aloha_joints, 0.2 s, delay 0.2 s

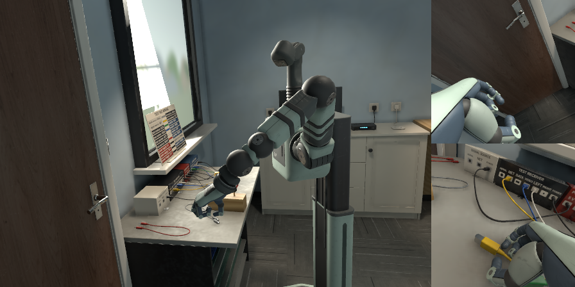R joints 110 117 34 93 15 -17 -82, 294 -504 -1, 17 47 -87, 94 -34 0, 9, tips 15 24 91, 15 55 92, 5 37 63, -8 34 56. L joints 169 34 -22 107 -7 -26 -39, 477 381 306, -3 -17 -99, -99 16 0, 13, tips 14 -21 91, 14 -58 92, 6 -37 62, -8 -34 56. Torso joints 734. Base. Camera 552 1208 739, -13 -96 -25, -98 16 -8
[2.946, 0.593, -0.393, 1.870, -0.122, -0.448, -0.675, 0.17, 0.014, -0.021, 0.091, 0.014, -0.058, 0.092, 0.006, -0.037, 0.062, -0.008, -0.034, 0.056, 1.926, 2.048, 0.587, 1.618, 0.265, -0.303, -1.425, 0.12, 0.015, 0.024, 0.091, 0.015, 0.055, 0.092, 0.005, 0.037, 0.063, -0.008, 0.034, 0.056, 0.734, 0.000, 0.000, 0.000]

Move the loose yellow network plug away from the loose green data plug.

[2.946, 0.593, -0.392, 1.870, -0.122, -0.448, -0.675, 0.17, 0.014, -0.021, 0.091, 0.014, -0.058, 0.092, 0.006, -0.036, 0.062, -0.009, -0.034, 0.056, 1.926, 2.048, 0.586, 1.619, 0.265, -0.302, -1.424, 0.03, 0.015, 0.028, 0.091, 0.016, 0.050, 0.092, 0.005, 0.037, 0.062, -0.008, 0.034, 0.056, 0.734, 0.000, 0.000, 0.000]
